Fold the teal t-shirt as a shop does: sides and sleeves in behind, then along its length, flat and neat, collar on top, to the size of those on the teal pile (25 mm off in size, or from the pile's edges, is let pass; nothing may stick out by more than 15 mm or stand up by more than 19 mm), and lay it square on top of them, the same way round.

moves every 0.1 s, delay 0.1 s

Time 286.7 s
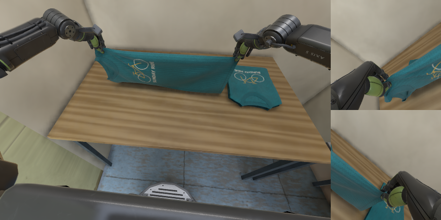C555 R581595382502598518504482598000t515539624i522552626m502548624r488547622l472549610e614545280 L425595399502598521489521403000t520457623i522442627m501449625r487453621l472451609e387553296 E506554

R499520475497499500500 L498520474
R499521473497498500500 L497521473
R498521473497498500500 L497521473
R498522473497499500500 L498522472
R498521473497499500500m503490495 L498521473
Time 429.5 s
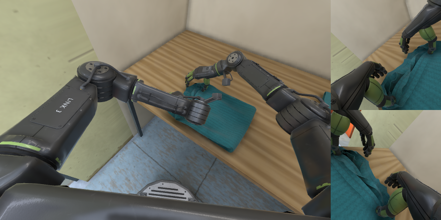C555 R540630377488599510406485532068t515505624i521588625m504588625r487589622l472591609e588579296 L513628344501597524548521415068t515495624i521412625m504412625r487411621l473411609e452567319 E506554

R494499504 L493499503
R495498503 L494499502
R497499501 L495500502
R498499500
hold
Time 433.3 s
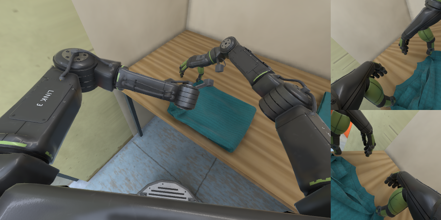C555 R534620385488599510406485532068t515505624i521588625m504588625r487589622l472591609e579572302 L508617353502596527544523414068t515495624i521412625m504412625r487411621l473411609e446558321 E506554

R510492498499502498500 L515495502502502499500
R512493498498503497500 L517498503e516499499
R513494498497504496500 L518500503e519499499
R515495498496505496500 L519500503
R515498497496504496500 L519501502
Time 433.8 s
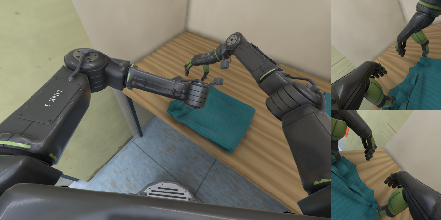C555 R540618384492599508407490536068t515505624i521588625m504588625r487589622l472591609e581570302 L516617355503596529543525413068t515495624i521412625m504412625r487411621l473411609e452559320 E506554

R514494499497504496500 L518498502t501500500
R513497498496504496500 L515502502
R511497498497503497500e499493502 L513504502e512510496
R508498498499502498500e501494501 L510507501e509517497
R506498498 L507512500e505521496
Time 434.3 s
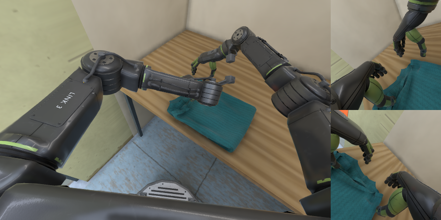C555 R548616384500600500410499544068t515506624i521588625m504588625r487589622l472591609e583566302 L526618356503596529543525413068t515495624i521412625m504412625r487411621l473411609e462563318 E506554

R504499498 L503515500e502522496
R502499498 L501514499e500519496
R501498498 L499512499e500517496
L499510499e499515496
R500499498 L498508499e499512497
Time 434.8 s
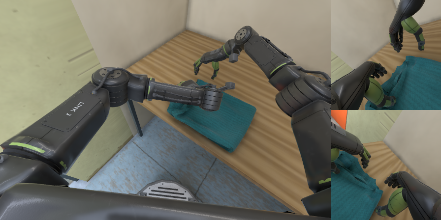C555 R551616383500600501410500544068t515505624i521588625m504588625r487589622l472591609e584566301 L528626357503596529543525413068t515495624i521412625m504412625r487411621l473411609e462573316 E506554

L499506499e499511497
L499503500e499510497
R499499499 L499501500e499506498
Le499500500
hold
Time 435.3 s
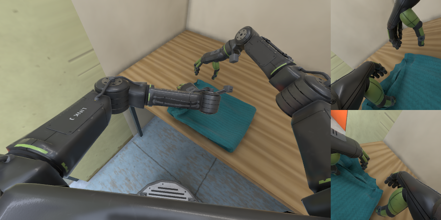C555 R551616383500600501410500544068t515505624i521588625m504588625r487589622l472591609e584566301 L528629357503596529543525413068t515495624i521412625m504412625r487411621l473411609e462577315 E506554

hold
hold
hold
L499500499
L498501499e498507498
L497501499
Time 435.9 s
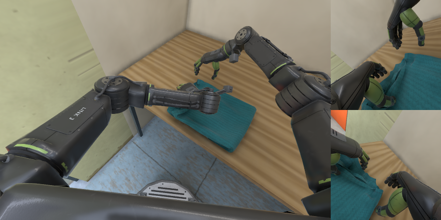C555 R551616383500600501410500544068t515505624i521588625m504588625r487589622l472591609e584566301 L528629357503596529543525413068t515495624i521412625m504412625r487411621l473411609e462577315 E506554

L496501500499501500500
L495500502
L494500503t499500500
L493500504
L492500505
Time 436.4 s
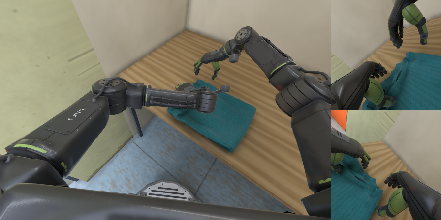C555 R551616383500600501410500544068t515505624i521588625m504588625r487589622l472591609e584566301 L525630358503596528542524413069t515495624i521412625m504412625r487411621l473411609e459578315 E506554

L491499506t499499500
L491499507
L491499506
L491499506
L491499505
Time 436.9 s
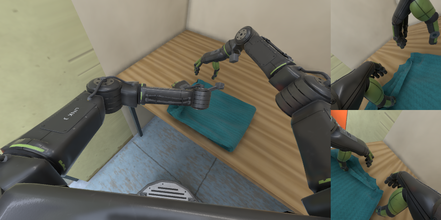C555 R551616383500600501410500544068t515506624i521588625m504588625r487589622l472591609e584566301 L521630362504596528542524412068t515495624i521412625m504412625r487411621l473411609e455578316 E506554

L492499505
L492499505
L492499505
L493497504
L493494503
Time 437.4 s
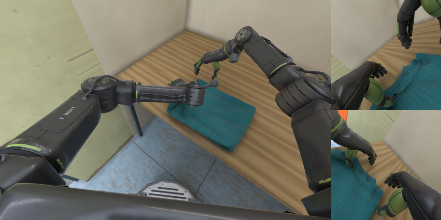C555 R551616383500600500410500544068t515505624i521588625m504588625r487589622l472591609e584566301 L517629365503596528542524413068t515495624i521412625m504412625r487411621l473411609e452577317 E506554

L494491502
L496491500
L497490499
L498490499
L498491498e499493502
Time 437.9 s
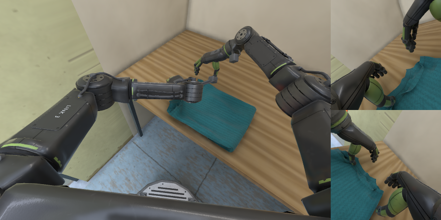C555 R551616383500600501410500544068t515505624i521588625m504588625r487589622l472591609e584566301 L516625366504596528542524413068t515495624i521412625m504412625r487411621l473411609e450575318 E506554

L498493498
L498494499
L498495499
hold
L499498499
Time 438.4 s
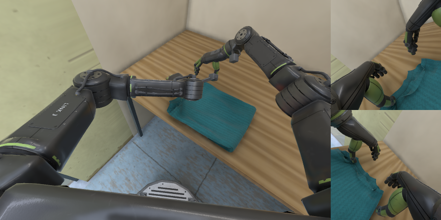C555 R551616383500600501410500544068t515506624i521588625m504588625r487589622l472591609e584566301 L515623366504596528542524413068t515495624i521412625m504412625r487411621l473411609e449573318 E506554

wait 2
Rt500511500i500489500m500489500r500489500l500489500 L499497497499499499500t500489500i500511500m500511500r500511500l500510500
Ri500494500m500497500r500494500l500494500 L498495494498498499500t501489500i500506500m500503500r500507500l500505500
R499499498499501500500t500503500m500497500 L498492491496497499500t501497500m500503500r500503500l500501499
R498500498499502500500t500503500i500496500m500495500r500496500l500497500 L498490488494496499500t500497500i500504500m500505500r500504500l499502500
R498500498500502499500t501515498i500490499m500494499 L498490485493495499500t501485498i500510499l500504500
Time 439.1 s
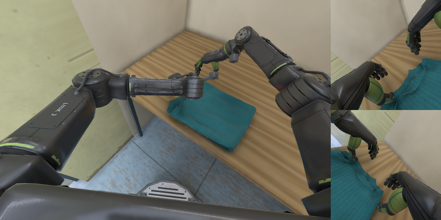C555 R551616383500600500410500545053t515514624i521582625m504583625r487582622l472584609e584566301 L515621363504597525545521413053t515486624i521419625m504417625r487418621l473416609e449573318 E506554

R499500497500502499500t500503500i500496500m500496500 L498492483492494499500t500497500i500503500m500504500l500504500
R499500497500502500500t500511498i500494499m500496499 L498495481492494499500t501489498i500506499m500504499e504499500
R499500498500502500500t499494501i500502501m500500501 L499498481493495499500t499506501i500497501m500500501e504495501
R499500498500502500500 L500499481493495499500m500499501e506491502
R498500498 L501499480493494500500m500499500e507489502
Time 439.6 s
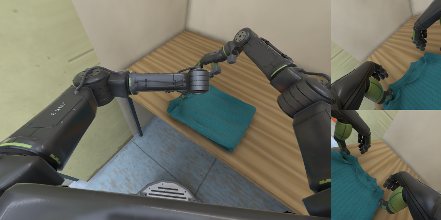C555 R551617383501600499412501548039t515521624i521575625m504577625r487578622l472579609e586567301 L514618353504599510554507416040t515479624i521425625m504423625r487422622l473421609e451571319 E506554

R499500498500502500500i500501500 L501498480494494500500i500499500e507488502
R499499498 L501499481494495500500e506490501
R499499497500501500500 L501499483494496499500e505492501
R498499498500501500500 L501499485495496499500e505496500
R499500498 L501499489497497500500e505496500
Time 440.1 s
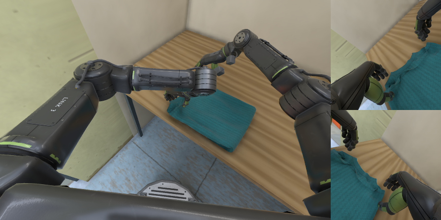C555 R550618382500600499414501551045t515517625i521577626m504577626r487578622l472579609e587567300 L515618343504600499562497422045t515483625i521423626m504423625r487422622l473421609e454566319 E506554

R499499499501501500500 L501499493498498500500e504495500
L499499496e501496501
L499499498
R499498498
hold
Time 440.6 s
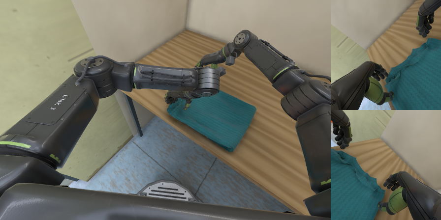C555 R550618382500600500414500552045t515517625i521577626m504577626r487578622l472579609e588567299 L516618340504600497564495424046t515483625i521423626m504423625r487422622l473421609e455564320 E506554

hold
hold
R498501499 L499501499
R498504499 L499504500e501497500
R498508498499500499500 L499508500e502496500
R498511498 L499510500e502497500
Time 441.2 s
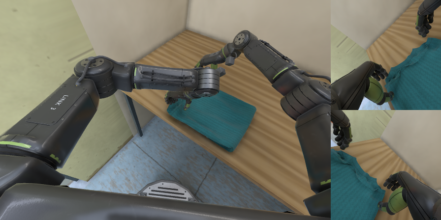C555 R550619382500600500414500552045t515517625i521577626m504577626r487578622l472579609e588568300 L516619340504600497564495424046t515483625i521423626m504423625r487422622l473421609e455564320 E506554

R498513498 L499511500
R498513499500500499500 L500511500
R499512498 L500511499
R500511497 L499511499
R503508496 L499509499
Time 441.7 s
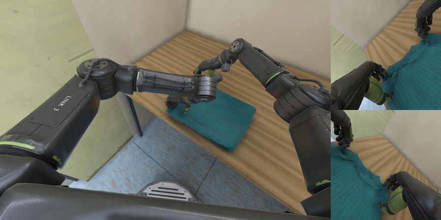C555 R550627382502600498414502551045t515517625i521577626m504577626r487578622l472579609e585571300 L516626341504600497564495424046t515483625i521423626m504423625r487422622l473421609e456565319 E506554

R503506496 L499507499
R502505496 L499504499
R501503497 L499503499
R500500498
hold
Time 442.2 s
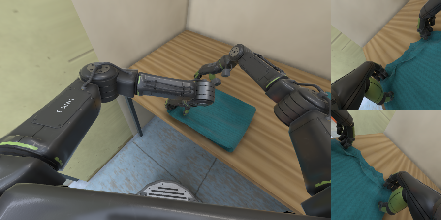C555 R552631381502600499414502551045t515517625i521577626m504578626r487578622l472579609e587574299 L516630341504600497564495424046t515483625i521423626m504423625r487422622l473421609e456568319 E506554

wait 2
R499500498 L500500499
R499501498 L500501499
R499502499 L499502498
R500502499 L499502499
R499503499 L499503499
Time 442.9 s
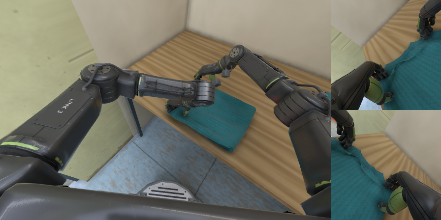C555 R552632381502600499414502551045t515517625i521577626m504578626r487578622l472579609e586574299 L516631340504600497564495424046t515483625i521423626m504423625r487422622l473421609e456569319 E506554

R499503499 L499502499
R499502498 L499502499
R499501498 L499502499
R499502498 L499502499
hold
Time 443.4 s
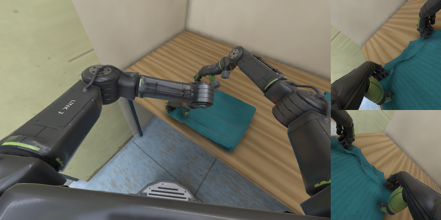C555 R552633381502600499414502552045t515517625i521577626m504577625r487578622l472579609e586575299 L516633341504600497564495424046t515483625i521423626m504423625r487422622l473421609e456570318 E506554

L499501499
R499502498 Lt501500500
R499503498t501499500 L499501499
L499502499m499499501
Rt501499499
hold
Lt501501499i501500499
Rt501500500m500501500
hold
Lt501500500i500501500m500499500
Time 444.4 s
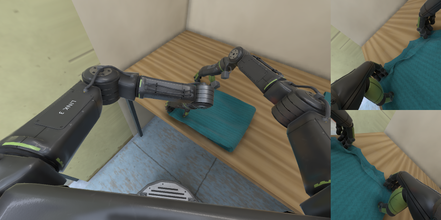C555 R552633381501600499414502552045t515516624i521577626m504577625r487578622l472579609e586575299 L516633341504600497564495424046t515484624i521423625m504423625r487422622l473421609e457570319 E506554

Rt501500501 L499501499
Lt501500501
Ri500501500m500501501 Li500500501
Lm500499501
Ri500501499
Rt502500500
hold
Ri500500501
R499503498500500500500
R499503498501500502500
R500503498i500499500 L500502499m500498500
R500503498500500501500m500502501 Lt501500500
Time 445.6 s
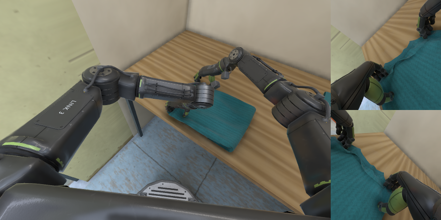C555 R552633381500600500414500552046t515516624i521578626m504577625r487578622l472579609e587576298 L516633341504600497564495424046t515484624i521423626m504423625r487422622l473421609e457570319 E506554

Rt501501500 L499502499
Li499501500
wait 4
Rt501501501
Li500501499m501499501
hold
hold
Li501500500m500499501
hold
hold
Lt500500501
Rt500506499i500494500m500495500r500495500l500495500 Lt500495500i500504500m500505500r500505500l500505500
R499503498
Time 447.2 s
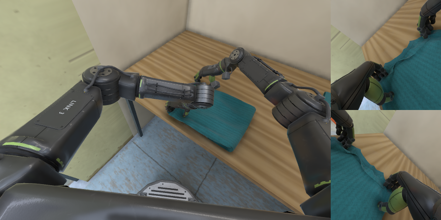C555 R552633381500600500414499552045t515517625i521577626m504577625r487578622l472579609e587576299 L516633341504600497565495424045t515483625i521423625m504423626r487422622l473421609e457570319 E506554

Ri500494500m500495500r500495500l500495500 Lt500494500i500504501m500506500r500505500l500505500
Rt500505500i500494500m500495500r500495500l500495500 Li500503501m500505500r500505500l500505500
R499502498i500494500m500495500r500495500l500495500 L499502499t500495500i500504500m500505500r500505500l500505500
Rt500505500i500493500m500495500r500495500l500495500 Lt500494500i500506500m500505500r500505500l500505500
Rt500506500i500493500m500495500r500494500l500495500 Lt500493500i500506500m499505500r500505500l500505500
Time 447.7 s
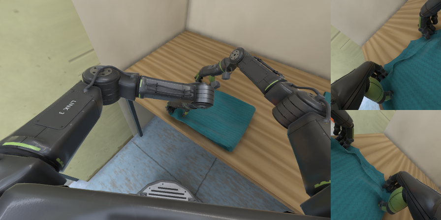C555 R552633381499600500414499552034t515519625i521568626m504570625r488569622l472570609e587576298 L517633341504600497564495424035t515480625i521429625m504431626r487431622l472430609e457570319 E506554

Rt500507500i500493500m500494500r500494500l500495500 Lt500492499i500506500m500505500r500505500l500505500
Rt500503499i500492499r500494500l500495500 Lt500491499i500507500m500506500r500505500l500505500
Ri500491499m500494499r500494500l500495500 Lt500492499i500507499m500506499r500505500l500505500
Ri500492499m500494499r500494500l500495500 Lt500493499i500507499m500506499r500505500l500505500
Ri500493500m500494500r500494500l500495500 Lt500493500i500507500m500505500r500505500l500505500
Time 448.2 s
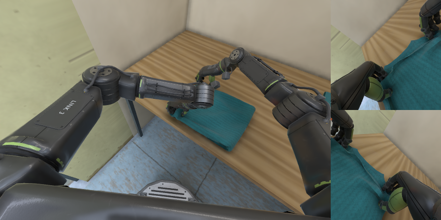C555 R552633381499600500414499552026t514520625i521558626m504565626r487560622l472563609e587576298 L517633341504600497564495424022t515473625i521436626m504437625r487438622l472437609e457570319 E506554

Ri500493499m500495500r500494500l500495500 Lt500498499m500504500r500506500l500506500
Ri500492498m500494499r500494500l500495500 Li500507499m500505500r500506500l500506500
Rm500493499r500494500l500494500 L499502499i500509499m500505500r500506500l501506500
Rr500494499l501494500 Li500508499m500505500r500506499l501506500
Rm500495500l501494500 Li499508499m500505500r500507499l500505500
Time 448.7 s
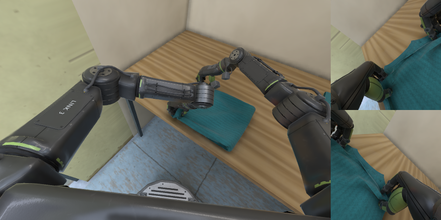C555 R552633381499600501414499552018t514520624i522549625m504557625r487550622l472553609e587576298 L517633341504600497565495424015t515474625i522444627m504445626r487447622l472447609e457570319 E506554

Rm500495500 Li499504499m500506500
R500503498m500495500 Lm500506500
Rm500494500 Lt501493499i500506498m500502499
Ri499501501m501494500 Lt502475493i499513495m500505496
R501503498t502517498i499496499m501497498 Lt504460484i498520490m501509494
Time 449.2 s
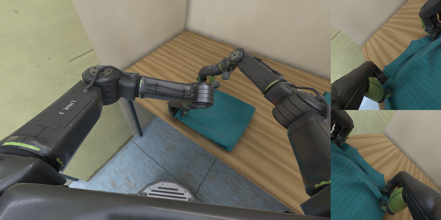C555 R551633381499600501414499552014t514520624i522548625m503551626r487547621l473549609e587576298 L517633341504600497564495424008t515474625i521452625m504451625r487452622l472451609e457570319 E506554

Rt503534490i498486493m501493495 Lt506454477i497524487m501511494
Rt506546480i497478488m501488493 L499502499
Rt506543479i497478488m501488494 Lt505456477m500511494
Ri497478487 Lt505456477i496526486m499512494
Rt505542479m502487494 Lm499513494
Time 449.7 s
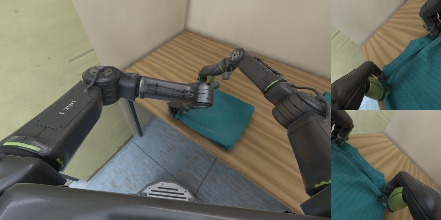C555 R552633381499600500414499552001t515531623i521547624m504548624r487547621l473549609e587576298 L517633341504600497564495424003t516469624i521451625m506452625r487452622l472451609e457570319 E506554

Rt505542478 Lt505455476m501514493
hold
Rt505541478
hold
hold
hold
Rt505541478
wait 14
R499500498 L499501499
R500499498 L499499499
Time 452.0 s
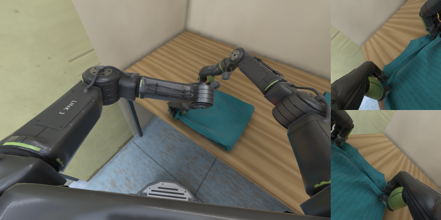C555 R552633381499600500414499552000t516534623i521549625m503547625r487547621l473549609e587576298 L517633341504600497564495424002t516468624i522451625m505452625r487452622l472451609e457570319 E506554

R500497498 L499497499
R500493498 L499494499
R500490498 L500490498
R500487498t505540478 L500487498
R500486498 L500486498e501490502
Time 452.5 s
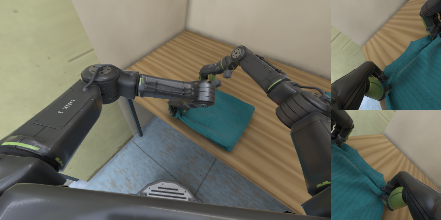C555 R552630380499600500414499552000t516535623i522550625m503547625r487547621l473549609e589574297 L517629340504600497564495424002t516468624i522451625m505452626r487452622l472451609e456568318 E506554

R500486498 L500487498e501487502
R500486497 L500487498e502485502
R500486498 L500487499e502488501
R500491498 L499490499e501492501
R499493499 L499493499
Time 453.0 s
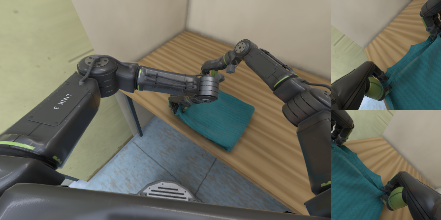C555 R553623380499600500414499552000t516535623i522550625m503547625r487547621l473549609e591572297 L517623340504600497564495424002t516468624i522451625m505452626r487452622l472451609e457562319 E506554

hold
hold
hold
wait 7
R499496498 L500497499
R500494498 L500495498
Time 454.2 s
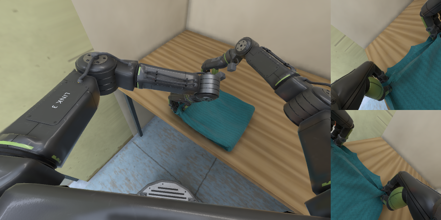C555 R553622380499600500414499552000t516535623i522550625m503547625r487547621l473549609e591571297 L517622340504600497564495424002t516468624i522451625m505452626r487452622l472451609e457561320 E506554

R501492498 L500492498
R501490497 L501490498e504490500
R501488496 L501489497e504485501
R502487497e503495500 L501488497e503485500
R502489496 L501488497e503488500
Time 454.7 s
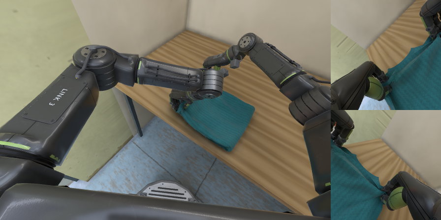C555 R554617379499600500414500552000t516535623i522550626m503547625r487547621l473549609e593569296 L518617339504600497564495424002t516468624i522451625m505452626r487452622l472451609e458555320 E506554

R501485498e500496501 L502486498e504485499
R500492497e501497500 L500492497e503489500
R500493498 L500493498e503489499
L499496499
R499498498
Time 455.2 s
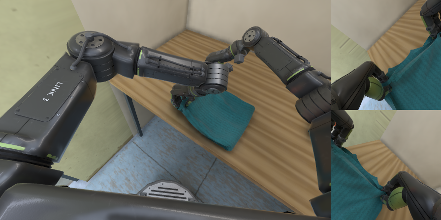C555 R555612378499600500414499552000t516535623i522550626m503547625r487547621l473549609e595566296 L519612338504600497564495424002t516468624i522450625m505452626r487452622l472451609e459548319 E506554

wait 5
L498499499
hold
hold
hold
R499500498 L499500500
R499502498 L498502500
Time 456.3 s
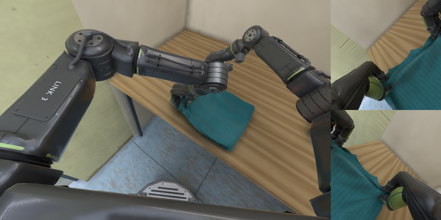C555 R554612378499600500414499552000t516535623i522550626m503547625r487547621l473549609e595566296 L519612338504600497564495424002t516468624i522450625m505452626r487452622l472451609e459548319 E506554

R499505499 L497505500501501499500
R499508499500501499500 L497507500502501499500
R498510499 L496509500502500498500
R499511498500502500500 L496511500502500498500
R499511498 L496511501503500498500
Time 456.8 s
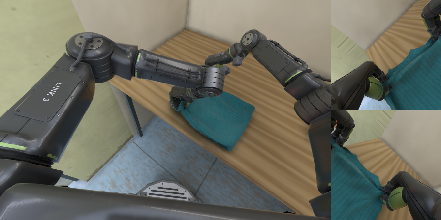C555 R554617378500600500415500553000t516535623i522550626m503547625r487547621l473549609e595569295 L518617339506600499564495423002t516468624i522450625m505452626r487452622l472451609e457551320 E506554

R500511498500501499500 L497511500
R500511499500501499500 L497512500501500499500
R499511498500502500500 L497512501501500499500
R499511497501502500500 L497511501
R501510497501502500500 L497510500
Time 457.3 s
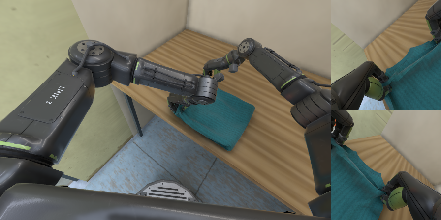C555 R555623378500600500417500555000t516535623i522550626m503547625r487547621l473549609e595571295 L517623340508600502564496423002t516468624i522450625m505452626r487452622l472451609e456555320 E506554

R501508498 L498508499
R500506498 L498506499
R500505498500501500500 L498504499
R500503498 L499503499
L499501499
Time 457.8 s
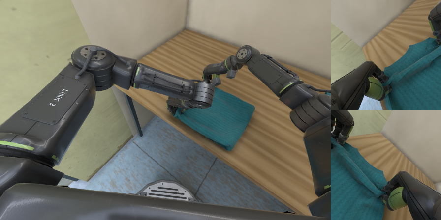C555 R555628377500600500418500557000t515536623i522550626m503547625r487547621l473549609e596574293 L516628340508600502564496423002t516468624i522450625m505452626r487452622l472451609e456558320 E506554

hold
hold
Rt505537481i496476488m502490494r500502501l499502500
Rt502519492i499494497m501504499r499513502l497510502
Rt500491501i500518501m500521501r499524502l498526502
Rt500477501i500532501m499530500r499531501l500528500
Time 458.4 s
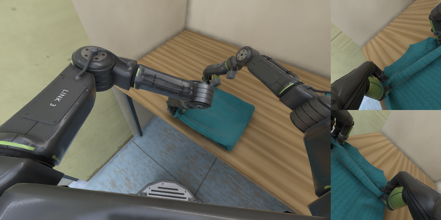C555 R555628377500600500418500557000t515536623i522551626m505551626r487555623l470556611e596574293 L516628340508600502564496423002t516468624i522450625m505452626r487452622l472451609e456558320 E506554

Rt500472502i499529498m500524500r501520499
Rt500483501i499517498m500515499r501511498l502508498
Rt500493500i499504499m500506499l502506499
Rt500497500l501504499
Ri500499500
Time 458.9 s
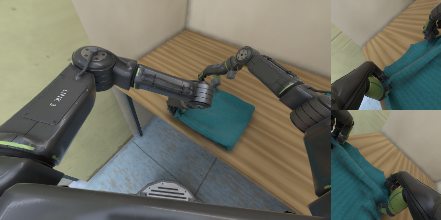C555 R555628377500600500418500557054t515512624i521582625m504581625r487581622l472582610e596574293 L516628340508600502564496423002t516468624i522450625m505452626r487452622l472451609e456558320 E506554

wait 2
Rt500500499
hold
Rt500501500
R498498500
hold
R497497500
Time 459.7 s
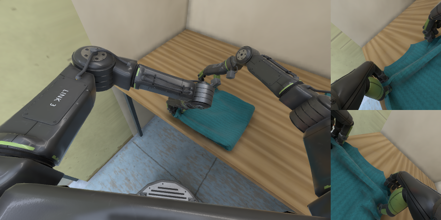C555 R555628377500600500418500557054t515512624i521581625m504581625r487582622l472583609e595574293 L516628340508600502564496423002t516468624i522450625m505452626r487452622l472451609e456558320 E506554

R497496500500500501500
R497496500
R498497500
R498497500
R497496500
